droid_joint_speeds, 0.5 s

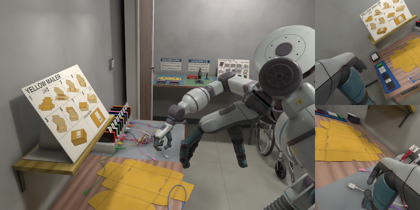R joints 103 78 -97 114 -103 35 -170, 625 -344 29, -6 8 -100, 86 51 -1, 6, tips 24 39 133, 26 78 136, 8 55 93. L joints 25 83 51 130 92 -101 35, 458 449 479, 0 0 -100, -100 0 0, 119, tips 21 14 152, 30 -130 154, 6 -130 154. Torso joints 421. Base. Camera 566 998 825, 7 -94 -35, -100 -8 2

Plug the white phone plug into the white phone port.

[-0.06, -0.02, -0.01, 0.08, -0.20, -0.04, 0.19, 0.94, 0.000, 0.000, 0.000, 0.000, 0.000, 0.000, 0.000, 0.000, 0.000, 0.00, 0.00, 0.00, 0.00, 0.00, 0.00, 0.00, 0.00, 0.000, 0.000, 0.000, 0.000, 0.000, 0.000, 0.000, 0.000, 0.000, 0.000, 0.000, 0.000, 0.000]
